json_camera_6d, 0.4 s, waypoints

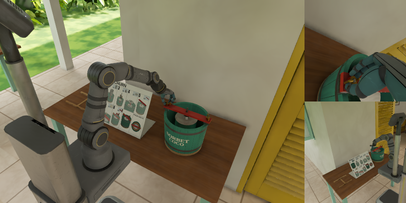R 85 7 1238, -1 81 58, 91 -24 35, 18, tips 12 25 103, 18 54 105, 4 57 105. Base. Camera 1700, 1 -81 -59
{"arm": {"position": [0.085, 0.007, 1.238], "rotation": [-0.421, -0.532, 0.734, 0.907, -0.236, 0.349], "gripper": 0.018, "thumb": [0.012, 0.025, 0.103], "index": [0.018, 0.054, 0.105], "middle": [0.004, 0.057, 0.105]}, "base": [0.000, 0.000, 0.000]}

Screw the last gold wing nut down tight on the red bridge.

{"arm": {"position": [0.089, 0.005, 1.239], "rotation": [0.098, -0.585, 0.805, 0.995, 0.063, -0.075], "gripper": 0.018, "thumb": [0.014, 0.024, 0.104], "index": [0.018, 0.054, 0.105], "middle": [0.004, 0.055, 0.105]}, "base": [0.000, 0.000, 0.000]}
